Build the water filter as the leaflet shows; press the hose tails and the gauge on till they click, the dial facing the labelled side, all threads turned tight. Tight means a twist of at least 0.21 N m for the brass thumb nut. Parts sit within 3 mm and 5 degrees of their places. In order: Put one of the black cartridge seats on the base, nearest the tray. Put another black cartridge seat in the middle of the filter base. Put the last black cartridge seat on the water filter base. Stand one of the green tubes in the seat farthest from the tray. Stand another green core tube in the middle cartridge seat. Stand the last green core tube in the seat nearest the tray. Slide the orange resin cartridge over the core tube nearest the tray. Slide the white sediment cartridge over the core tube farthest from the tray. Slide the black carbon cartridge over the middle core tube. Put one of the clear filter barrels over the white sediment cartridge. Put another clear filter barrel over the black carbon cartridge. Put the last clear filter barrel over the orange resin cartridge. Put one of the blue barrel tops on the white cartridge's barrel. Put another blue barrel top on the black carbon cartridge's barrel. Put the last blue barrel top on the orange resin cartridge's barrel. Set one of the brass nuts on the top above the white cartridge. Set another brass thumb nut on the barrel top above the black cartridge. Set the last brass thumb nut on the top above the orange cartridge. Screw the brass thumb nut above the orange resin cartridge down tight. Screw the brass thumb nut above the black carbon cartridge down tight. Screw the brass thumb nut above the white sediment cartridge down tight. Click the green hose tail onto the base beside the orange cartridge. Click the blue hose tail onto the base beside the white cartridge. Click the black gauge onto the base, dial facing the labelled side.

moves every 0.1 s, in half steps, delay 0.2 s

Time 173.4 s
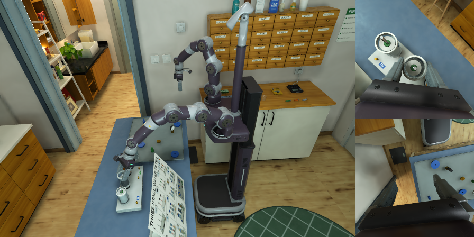C536 R490704639500600500503500400094e538609606 L400748450459585467438500578056e481660483

hold
hold
L504504502
L505510504
L504514502
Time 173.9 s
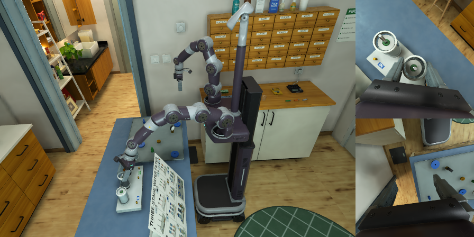C536 R490704639499600500503500400094e538609606 L400748450459585467438500578056e480660483

L503514500
L504510499
hold
hold
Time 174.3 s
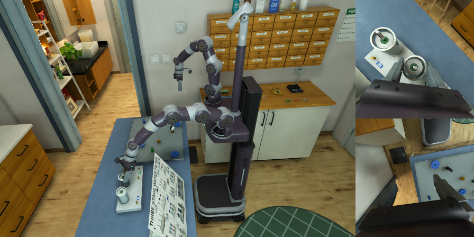C536 R490704639499600500503500400094e538609606 L400751451459585467438500578056e480662483

hold
L503498500500498500510
L501498502500498500509
hold
hold
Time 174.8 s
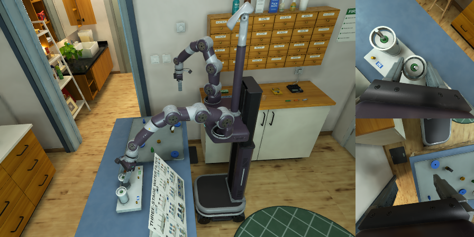C536 R490704639499600500503500400094e538609606 L401752451460585467437500578065e480662483

L503484500
L504458502
L504438512500502500500
L504432529500504500500
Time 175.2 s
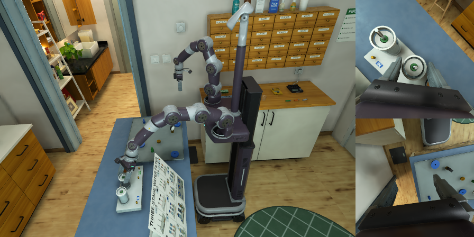C536 R490704639500600500503500400094e538609606 L400748451460585467437500578065e481659484

L504444551500506500500
L505462575500510500500
L505480593500512500500
L504496603502512499500
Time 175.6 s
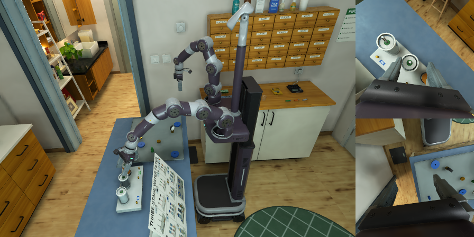C536 R490704639500600500503500400094e538609606 L401737459458585468440500580065e484649489

L505504607502512499500
L507508606500514500500
L507508606500514500500
L508510607502514499500
